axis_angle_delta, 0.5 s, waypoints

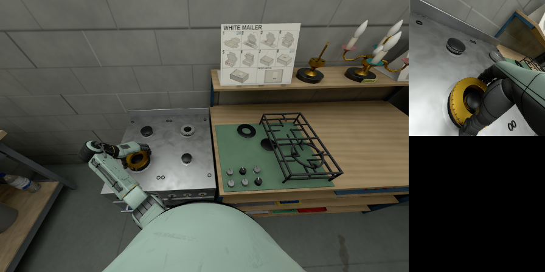R 551 378 924, 1 -1 -100, 76 -65 2, 115, tips 19 -14 147, 27 127 148, 5 125 149, -16 121 146. Base. Head -1 50. Camera 107 -1 1641, 64 -1 -77, -2 -100 0

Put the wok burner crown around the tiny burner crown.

position: 0.1 -0.2 -2.2; gripper: 10.5; thumb: 0.0 2.6 0.5; index: -0.1 -1.8 0.4; middle: 0.0 -0.8 0.1; ring: 0.0 0.0 0.0
base: 0.0 0.0 -0.1
